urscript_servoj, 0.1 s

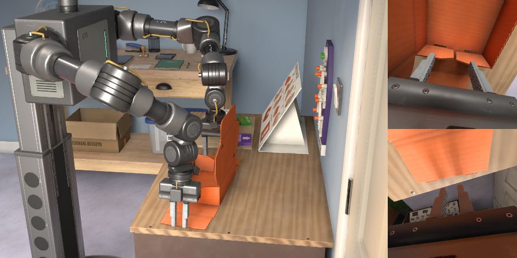R joints 88 31 -125 90 -61 -6 58, 514 -326 30, 0 -14 -99, 100 2 -1, 22. L joints 89 5 -115 82 -64 1 75, 528 65 76, 1 -1 -100, -100 5 -1, 66. Torso joints 816. Base. Camera 902 -1486 785, -26 90 -36, 96 27 -2
servoj([1.5284, 0.5485, -2.1811, 1.5659, -1.0630, -0.1000, 1.0088]) # right
rq_move(205) # right
servoj([1.5468, 0.0854, -2.0154, 1.4342, -1.1166, 0.0259, 1.3085]) # left
rq_move(101) # left
set_torso([0.816])
set_base([0.000, 0.000, 0.0000])

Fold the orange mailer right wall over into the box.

servoj([1.4904, 0.5361, -2.1438, 1.5129, -1.0784, -0.1035, 0.9772]) # right
servoj([1.5281, 0.0732, -2.0287, 1.3836, -1.1092, 0.0488, 1.2777]) # left
rq_move(100) # left
set_torso([0.814])
